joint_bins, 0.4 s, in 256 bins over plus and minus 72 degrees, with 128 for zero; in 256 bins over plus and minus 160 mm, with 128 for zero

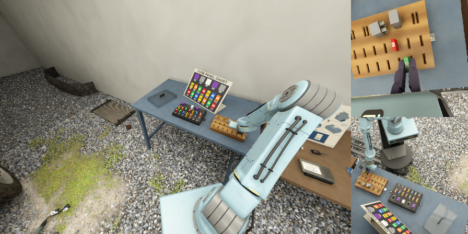R joints 61 40 23 119 -143 19 -55, 463 -380 86, 43 -38 -82, -67 -75 0, 7. Torso joints 540. Base. Head -12 43. Camera 21 168 713, 72 -15 -68, -20 -98 0

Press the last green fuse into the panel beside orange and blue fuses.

106 123 118 127 148 127 125 0 128 128 128 128 128 128
